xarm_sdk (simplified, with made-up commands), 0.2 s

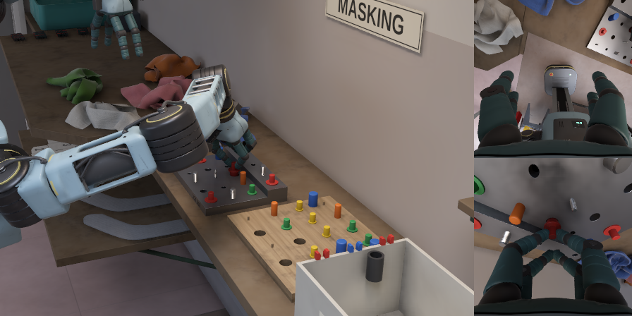R 600 -190 55, 42 11 -90, -25 97 0, 5, tips 19 -11 130, 19 10 131, -19 5 130, -19 -5 130. L 486 103 271, 0 0 -100, 0 -100 0, 112, tips 19 66 131, 19 -66 131, -19 -66 131, -19 66 131. Base. Camera -342 -1242 667, 61 68 -40, 75 -67 0
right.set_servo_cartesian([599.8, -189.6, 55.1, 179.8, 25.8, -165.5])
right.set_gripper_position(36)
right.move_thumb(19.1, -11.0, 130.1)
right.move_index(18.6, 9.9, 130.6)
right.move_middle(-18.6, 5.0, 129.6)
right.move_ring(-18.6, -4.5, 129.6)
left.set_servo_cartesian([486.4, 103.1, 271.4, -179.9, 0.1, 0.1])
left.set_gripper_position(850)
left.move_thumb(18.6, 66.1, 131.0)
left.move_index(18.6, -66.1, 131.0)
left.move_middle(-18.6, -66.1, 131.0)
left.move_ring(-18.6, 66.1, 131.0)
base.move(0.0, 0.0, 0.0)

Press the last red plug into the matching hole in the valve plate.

right.set_servo_cartesian([600.4, -190.2, 46.3, 179.8, 25.9, -165.4])
right.set_gripper_position(0)
right.move_thumb(19.0, 13.0, 116.4)
right.move_index(18.6, -26.9, 103.8)
right.move_middle(-18.6, -27.1, 104.9)
right.move_ring(-18.6, 27.6, 104.5)
left.set_servo_cartesian([486.5, 103.3, 271.3, -179.9, 0.1, 0.1])
base.move(0.0, 0.2, 0.0)
